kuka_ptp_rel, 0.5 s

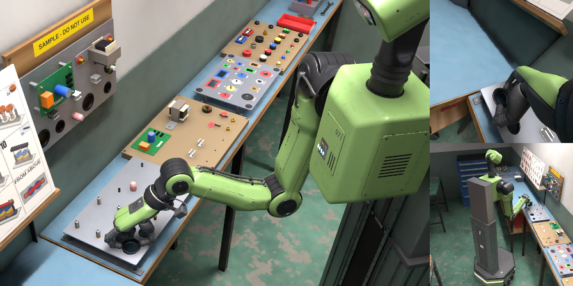R joints 5 -3 112 -79 3, 502 -129 18, 2 9 -100, 100 -4 2, 24, tips 16 20 106, 16 76 108, 7 43 70, -10 41 62. Torso joints 721. Base. Camera 589 675 1011, -25 -73 -63, -96 25 8

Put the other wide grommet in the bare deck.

PTP_REL {A1 0.09, A2 -0.10, A3 -0.53, A4 0.35, A5 0.03}
GRIP(23.8)
